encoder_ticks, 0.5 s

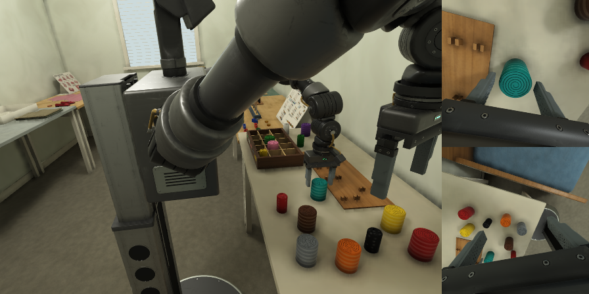R joints 150 46 -129 119 -79 37 -143, 420 -359 343, 0 0 -100, -90 -43 0, 110. L joints 99 5 -116 94 -64 8 85, 505 56 66, 0 0 -100, -100 6 0, 70. Torso joints 714. Base. Camera 110 -680 571, 6 91 -41, 99 -10 -7
3750,2574,575,3406,1148,2466,422,110,3179,2101,726,3115,1320,2138,3020,70,714,0,0,2048

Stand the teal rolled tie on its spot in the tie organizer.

3750,2574,574,3406,1148,2466,421,110,3177,2099,725,3112,1320,2137,3019,49,714,0,0,2048
